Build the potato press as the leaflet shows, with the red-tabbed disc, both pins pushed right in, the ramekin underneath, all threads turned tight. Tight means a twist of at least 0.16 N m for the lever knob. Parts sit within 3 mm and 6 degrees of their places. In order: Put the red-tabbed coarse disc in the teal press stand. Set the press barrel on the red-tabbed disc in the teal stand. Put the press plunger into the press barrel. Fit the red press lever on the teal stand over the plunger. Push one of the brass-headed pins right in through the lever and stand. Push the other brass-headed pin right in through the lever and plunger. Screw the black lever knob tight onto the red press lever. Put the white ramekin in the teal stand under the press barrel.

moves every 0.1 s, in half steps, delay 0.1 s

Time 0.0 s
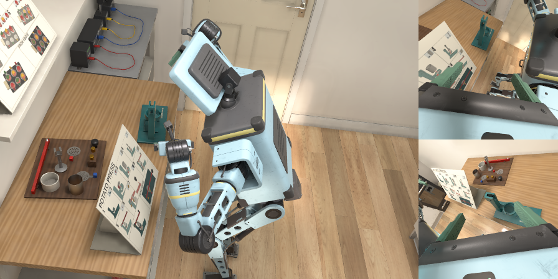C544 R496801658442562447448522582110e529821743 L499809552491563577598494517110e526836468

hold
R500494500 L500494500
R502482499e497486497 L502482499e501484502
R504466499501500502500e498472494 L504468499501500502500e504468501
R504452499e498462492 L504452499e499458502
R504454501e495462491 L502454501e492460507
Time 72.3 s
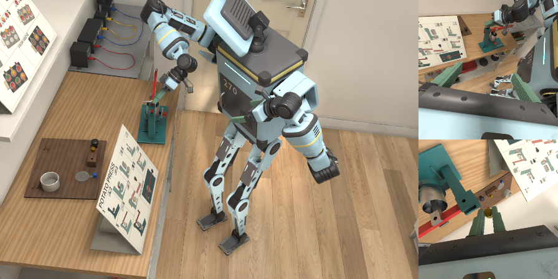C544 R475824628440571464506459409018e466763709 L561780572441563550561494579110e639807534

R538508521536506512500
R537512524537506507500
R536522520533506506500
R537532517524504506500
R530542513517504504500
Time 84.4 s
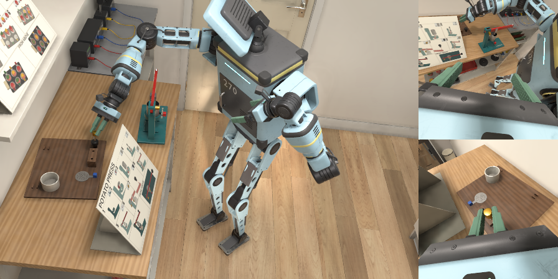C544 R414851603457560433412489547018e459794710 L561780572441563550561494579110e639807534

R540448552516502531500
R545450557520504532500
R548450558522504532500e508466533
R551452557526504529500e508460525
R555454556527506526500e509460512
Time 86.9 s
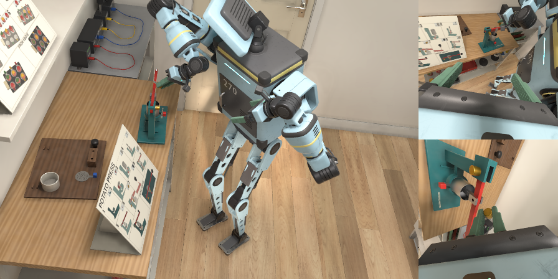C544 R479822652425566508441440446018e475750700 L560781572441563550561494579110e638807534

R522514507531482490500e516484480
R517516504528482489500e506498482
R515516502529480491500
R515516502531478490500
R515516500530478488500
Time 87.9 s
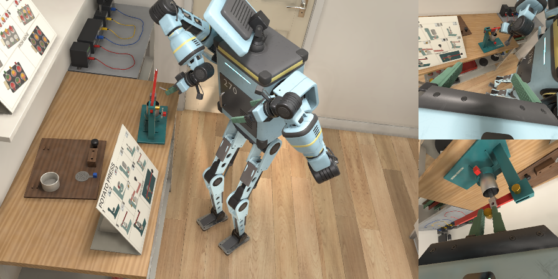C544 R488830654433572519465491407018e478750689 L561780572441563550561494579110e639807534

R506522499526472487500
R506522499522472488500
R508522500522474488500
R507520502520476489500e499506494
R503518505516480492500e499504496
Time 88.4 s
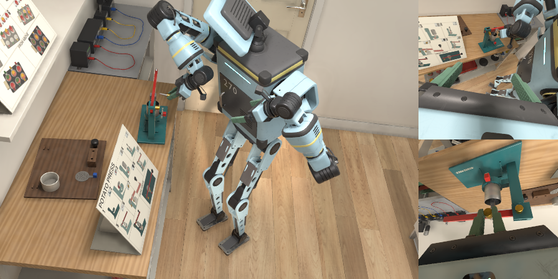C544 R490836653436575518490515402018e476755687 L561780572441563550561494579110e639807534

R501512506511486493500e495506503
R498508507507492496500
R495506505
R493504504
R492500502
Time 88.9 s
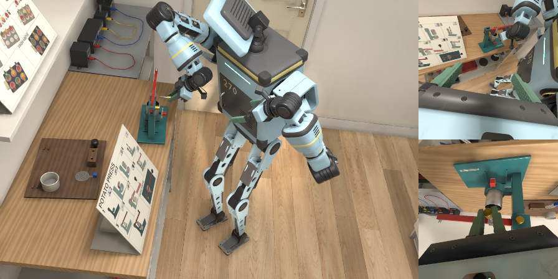C544 R490839655438576518502525403018e475756687 L561780572441563550561494579110e639807534

hold
R498500500500500500500
R500500500
hold
R498500499
R496500499500498500500
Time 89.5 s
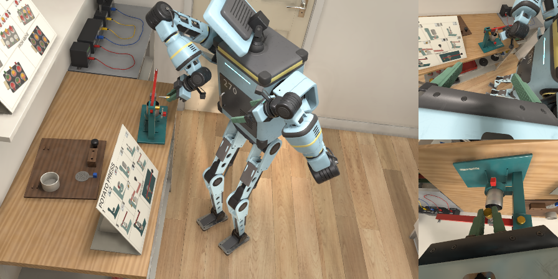C544 R489840655438576518502525403018e475756688 L561780572441563550561494579110e639807534

R490502500
R484500500
R479500499
R477500500
R477500500
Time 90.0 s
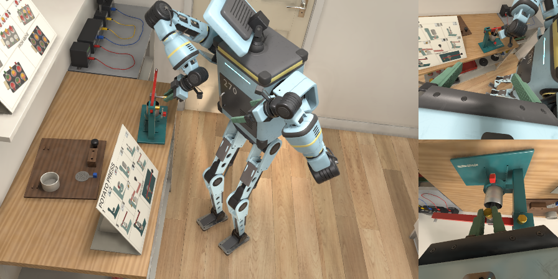C544 R485840655438576518503525403018e473757691 L561780572441563550561494579110e639807534

R477500500
R477500500
R477500500
R481500499
R485500500
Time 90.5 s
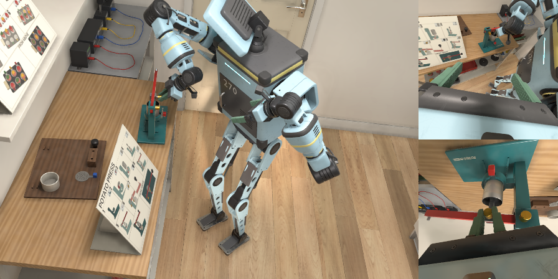C544 R478840655438576518503525403018e471757696 L561780572441563550561494579110e639807534

R492500500
R496500499
hold
hold
R500500500500500500538
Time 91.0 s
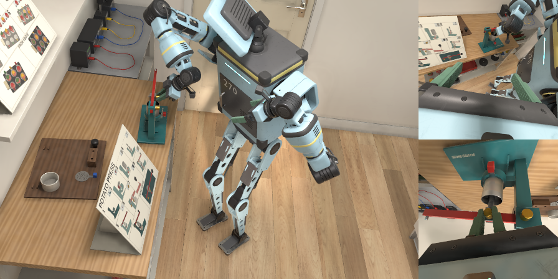C544 R477840655438576518503525403018e471758697 L561780572441563550561494579110e639807534

hold
hold
hold
hold
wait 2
R502494500
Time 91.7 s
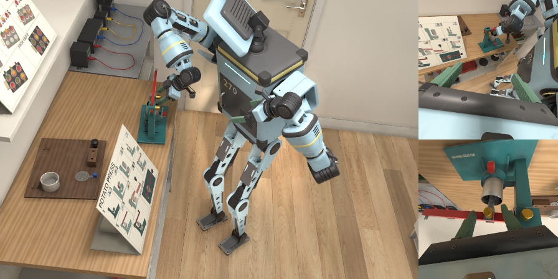C544 R477840655438576518503525403056e471758697 L561780572441563550561494579110e639807534

R504488499
R508478498
R512468497
R514454497
R515444494e518466514
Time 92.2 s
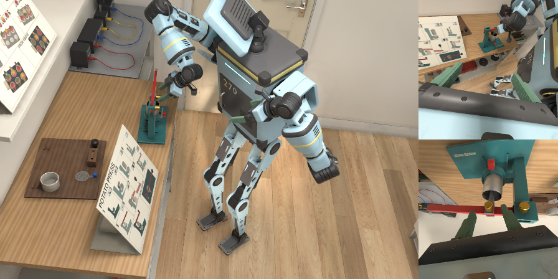C544 R479834654438576518503525403056e472755698 L561780572441563550561494579110e639807534

R514432497e523460519
R512424497e525460525
R508426498
R504436499
R500460500
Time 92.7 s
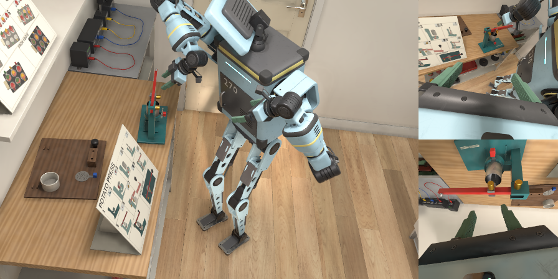C544 R482815654438576518503525403056e478745704 L561780572441563550561494579110e639806534

R500474498
R500488500
hold
hold
hold
B502501500
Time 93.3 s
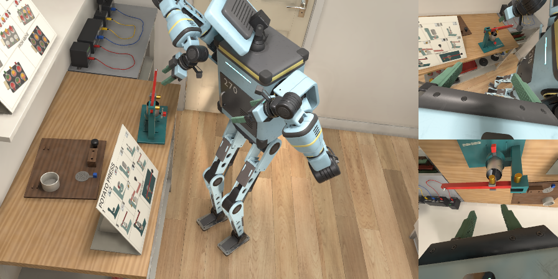C544 R482810654438576518503525403056e479744707 L561780572441563550561494579110e639806534

B508506498
B516512496
R498500492 B525519494
B532524493
B538529492
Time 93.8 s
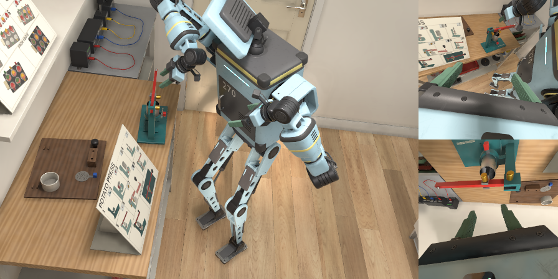C544 R479810646438576518502525403056e477744700 L557780563441563551562495578110e636806527

B543532490
B545534489
B547535489
B546534490
B544532490
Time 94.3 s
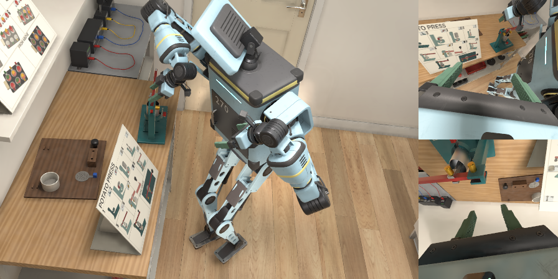C544 R470810621439576521498525403056e471744677 L545780535444563553565494576110e623806497

B540530491
B535526492
B528521494
B521516495
B512510497
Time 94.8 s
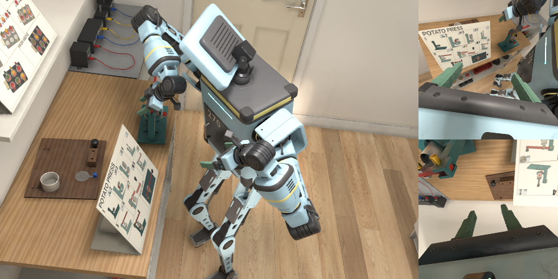C544 R462810601439576523495525403056e464744656 L534781513445563555567494574110e610806472

hold
hold
hold
hold
hold
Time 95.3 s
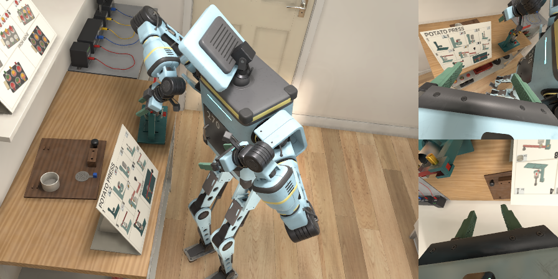C544 R462810600439576523495525403056e463743653 L533780512445563555568494573110e608806468

hold
hold
hold
R498504507499500498500
R496508512498500494500
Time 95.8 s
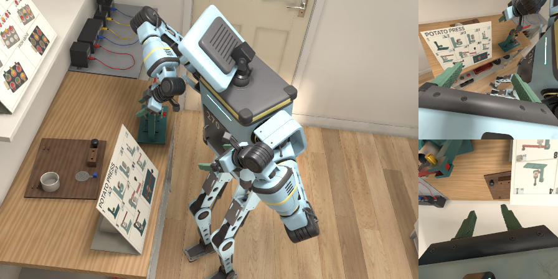C544 R462810600439576523495525403056e463744653 L533780512445563555568494573110e608806468

R491516522496500489500
R486524532495500485500
R478538541493500479500
R469548544489498474500
R460554539488498472500
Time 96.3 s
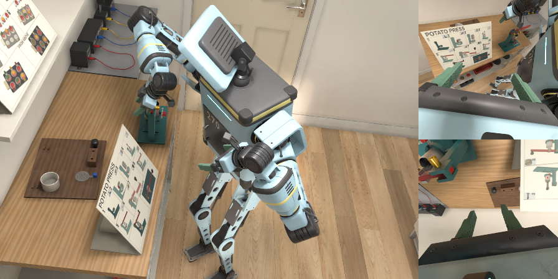C544 R458817608451585519498521402056e459750665 L533780512445563555568494574110e608806468

R454556533490500472500
R446558523491500474500e490560565
R442560516490500476500e494556551
R436562511490500478500e493554536
R429564507493500479500e493544522
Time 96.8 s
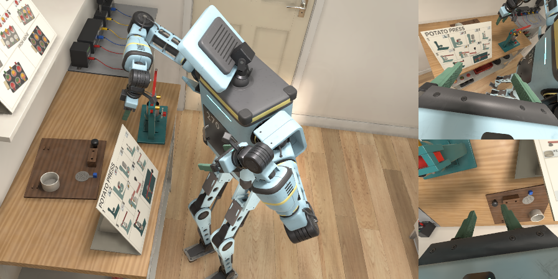C544 R444833615473596510503511401056e455767684 L533780512445563555568494574110e608807468

R424568505493500479500
R422564501492500482500
R425560498492500484500
R429556497493498486500
R437554496494498487500
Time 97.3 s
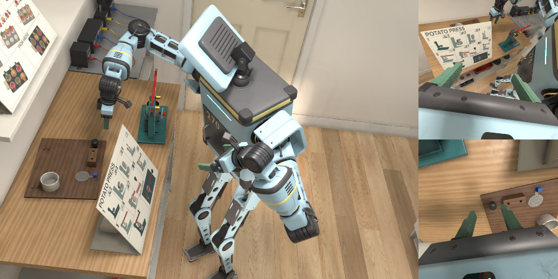C544 R423850616491599503504504400056e452779686 L533780512445563555568494574110e609806468

R444552498497500491500
R455552498497500492500
R465552497496500495500e490518476
R478544499497500497500
R489532499
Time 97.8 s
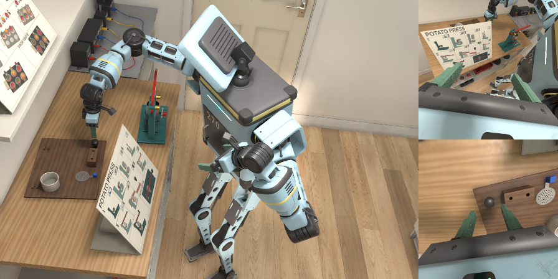C544 R410864615499600500505500400056e448786680 L533780512445563555568494574110e609806468

R496522499
R500514500
R500506500
hold
hold
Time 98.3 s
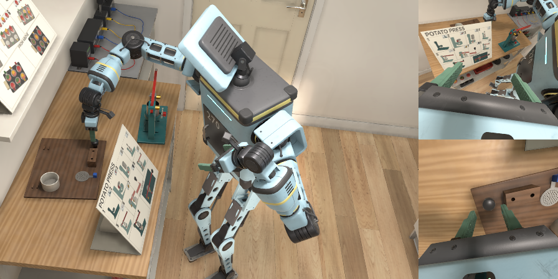C544 R410868615499600500505500400056e447788678 L533780512445563555568494573110e609806468

hold
R499508498
R499520498
R499534498
R499542498
R499542498
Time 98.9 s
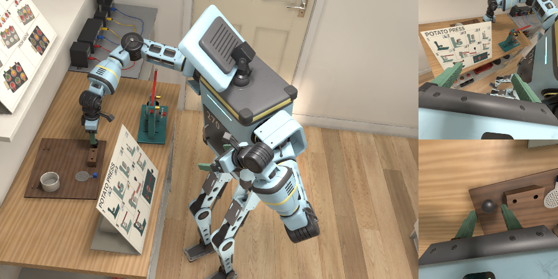C544 R409874615499600500505500400056e447790677 L533780512445563555568494574110e609806468

R500536500
R500526500
R500516500
hold
R500502500
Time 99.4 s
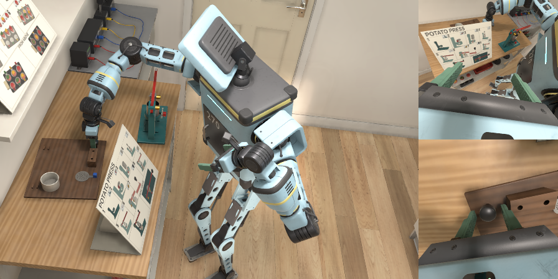C544 R409881615499600500505500400056e446793675 L533780512445563555568494574110e609806468

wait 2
R500500500499500498460
R500500500499500498460
R500500500500500500460
R500500500500500500464
hold
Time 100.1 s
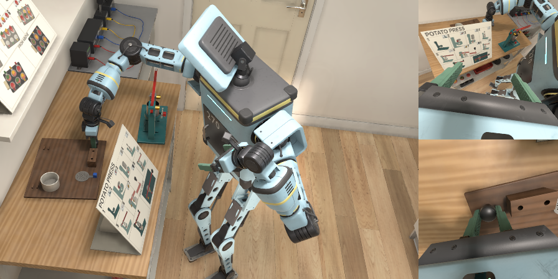C544 R409881615500600499505499400032e446794675 L533780512445563555568494573110e609806468

hold
R500496500
R500492500
R500482500
R501474502
R501462504
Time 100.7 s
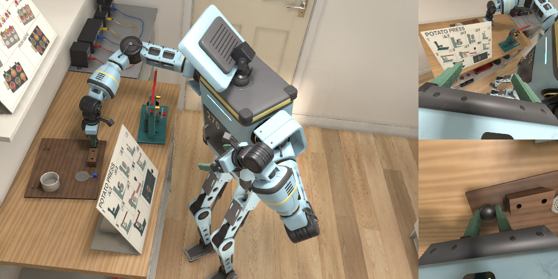C544 R409878615500600499505499400032e446793676 L533780512445563555568494573110e609806468

R501452508
R502446518498502501500e510472530
R508446531496504499500
R517448549491506499500
R527450567487510498500
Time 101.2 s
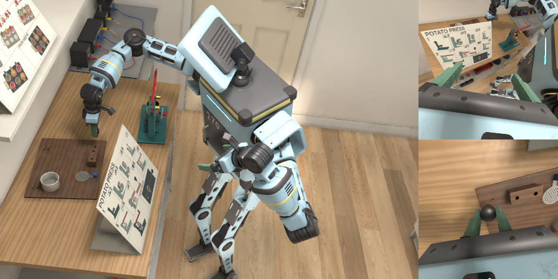C544 R411865620499600497503497400032e449788683 L533781511445563555568494573110e608807468

R536456581485512499500
R541460583484512497500
R545464582484512497500
R544466580484512497500
R543464583484512497500
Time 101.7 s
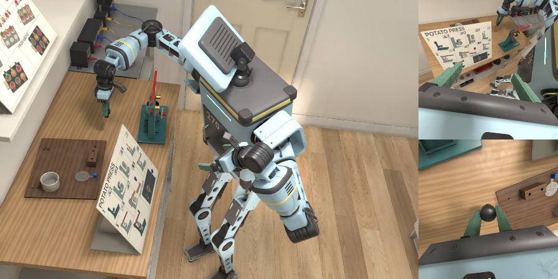C544 R421854642499598482492482402032e465791711 L533780512445563555568494573110e608807468

R541462583484512497500
R539462584486512496500
R539460584488510496500e585556545
R539458582490510497500e577556535
R539458582490508497500e568550525
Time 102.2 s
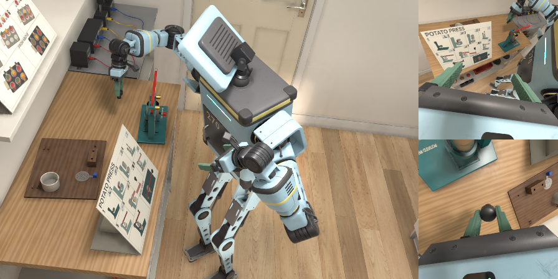C544 R432844664499595469481469407032e488805729 L533780512445563555568494573110e608807468

R539456584494506496500
R540456581497504497500
R544450578501502497500e555498517
R549448574506498500500e556468521
R555444568511494501500e555458519
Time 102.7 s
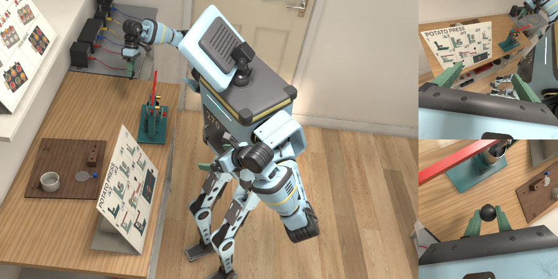C544 R444831686499594466477466409032e506814735 L533781512445563555568494574110e609806468

R559440560515490501500e555452517
R564444550520484502500e553446514
R567438543522482503500e554438511
R569446534526482502500e555434507
R568456525528482501500e558436501
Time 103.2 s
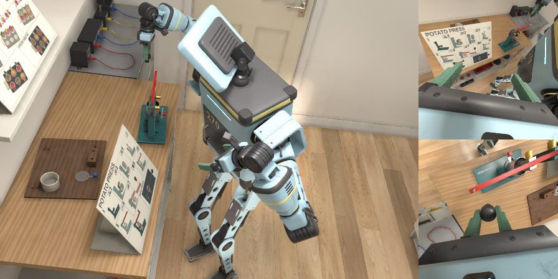C544 R461816700498598481488481402032e521801739 L533780512445563555568494573110e608806468

R555476517525482500500e554446498
R535500509519486500500e545458495
R516526503511492501500e539466495
R502546499506496500500e526482495
R495552498
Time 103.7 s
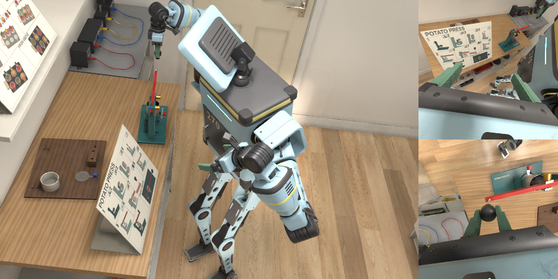C544 R471815703499600499500499400032e535788738 L533780512445563555568494573110e608806468

R492550494
R492536496
R497522499
R500510500
R500504500
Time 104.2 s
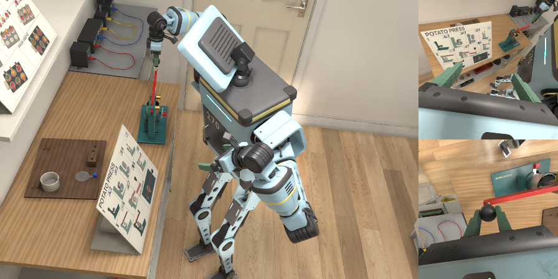C544 R470825703499600500501500400032e536788738 L533780512445563555568494574110e608807468

hold
hold
R500502500500498500500
R499504498
R499508498
R499512498501500502500
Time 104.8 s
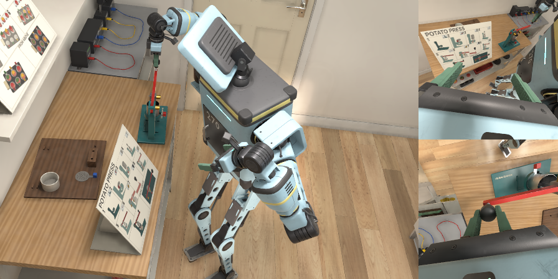C544 R470826702499600500502500400032e537789738 L533780512445563555568494573110e608807468

R500516500
R500516500
R500512500
R500508500
hold
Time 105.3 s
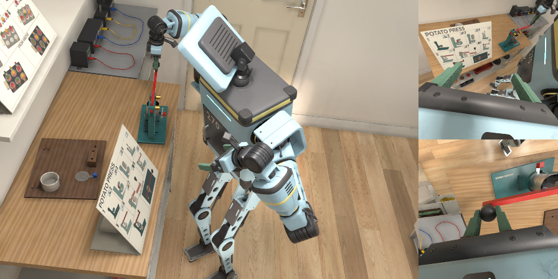C544 R470830702498600501501501400032e537789738 L533780512445563555568494573110e608807468

hold
hold
R500500500500542500506
R500500500500586500500e502484499
R500500500500604500500
R500500500500604500500
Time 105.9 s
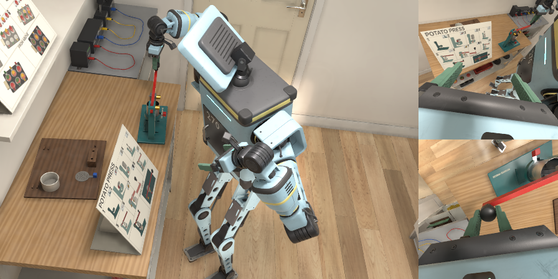C544 R470830702499600500471500404032e538787738 L533780512445563555568494573110e608806468

R500500500500604500500e507478496
R500498500501604502500
R500498500499604503500
R500500500499604503500e506476494
R500500500498604501500
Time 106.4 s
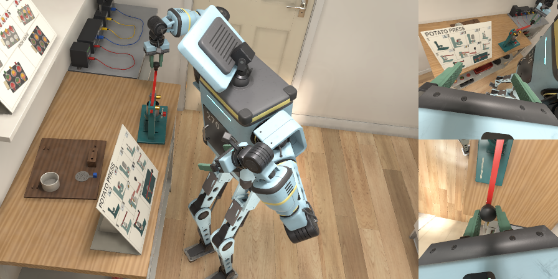C544 R470830702498600501405499468033e540781736 L533780512445563555568494574110e608807468

R499500498498604501500
R499500498500604500500e502472493
R500500500500604500500
R500500500500604500506e501492497
R500500500501604502500e500504500
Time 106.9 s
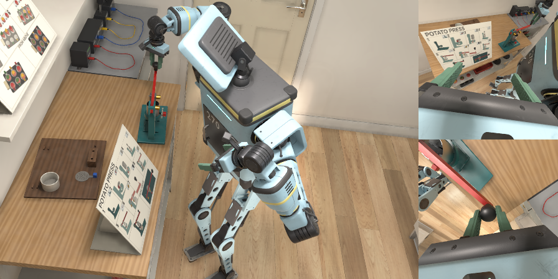C544 R470830702499600500420499560033e540773735 L533780512445563555568494573110e608806468

R500500500501602502500
R500500500501604502500e500502500
R500500500501604502500e498506501
R498502501500604500500
R500502500502604499500e496498499
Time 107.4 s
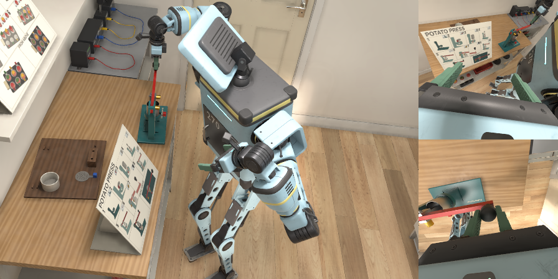C544 R470830702498600500504500600033e541774735 L533780512445563555568494573110e608806468

R500500500502604499500e496504501
R500500500501604502500e500498500
R500500500500606500500e499502503
R500500500500604500500
R498500501498604501500e501490496
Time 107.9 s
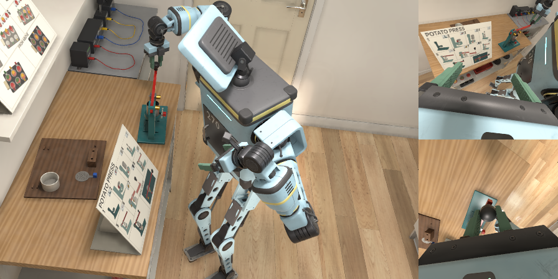C544 R470830702498600501584501554033e541773735 L533780512445563555568494573110e608806468

R500498500498604501500e501506502
R500500500498604501500e500502500
R500500500500604500500
R500500500500596500500e501472489
R500500500500560500500
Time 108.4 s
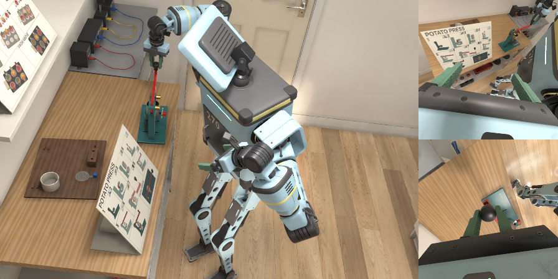C544 R470830702499600500592501461033e541770733 L533780512445563555568494574110e608806468

hold
R500500500500504500500
hold
hold
R500500500500500500511
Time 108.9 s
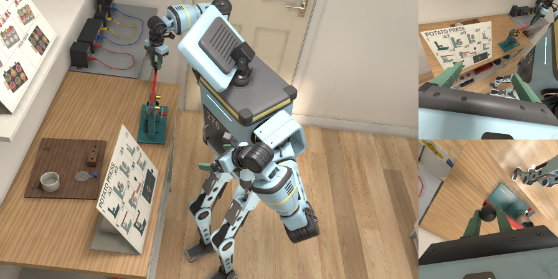C544 R470830702499600500579501438033e541768733 L533780512445563555568494573110e608806468

hold
hold
hold
R500500500500492500500
R500500500500454500500
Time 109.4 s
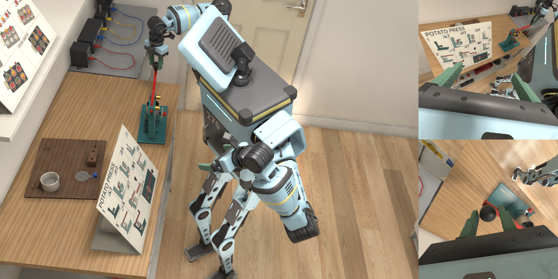C544 R470830702499600500579501439044e541768733 L533780512445563555568494573110e608806468

R500500500500412500500e499530511
R500500500500392500500
R500500500502390499500e496534512
R500500500502390499500
R500500500500388500500e494532508
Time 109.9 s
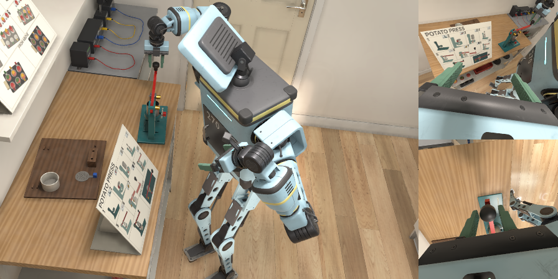C544 R470830702499600501598501518044e540775735 L533780512445563555568494573110e608806468

R500500500500388500500
R500500500500388500500e494530506
R500500500502388499500
R500500500502388499500e494528506
R500500500500388500500
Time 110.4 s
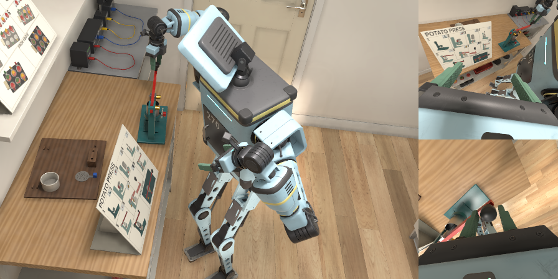C544 R470830702499600501535500594044e539783737 L533780512445563555568494573110e608807468

R498500501500388500500e495528504
R501500502502390499500
R500500500502388499500e493524504
R500498500500388500500
R500500500500390500500e492524503
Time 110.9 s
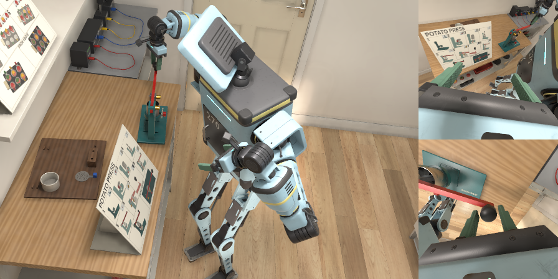C544 R470830702498600501436498577044e537789738 L533780512445563555568494573110e608807468

R500502500502390499500
R500500500502388499500e492522501
R500500500501388497500
R500500500499388498500e492520501
R500500500500392500500e500498500
